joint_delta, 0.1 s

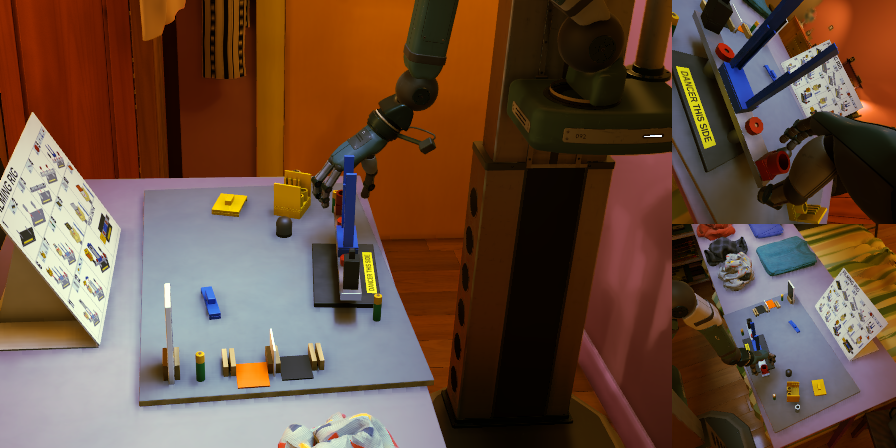R joints 88 34 138 -32 -21, 80 -430 107, -21 -9 -97, 32 -95 2, 69, tips 15 5 124, 24 89 125, 7 89 125. Torso joints 715. Base. Camera 1680 -644 885, -88 11 -46, 11 99 4

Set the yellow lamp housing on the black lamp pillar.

R500494502504500499t500500500i500500500m500500500 B500500500
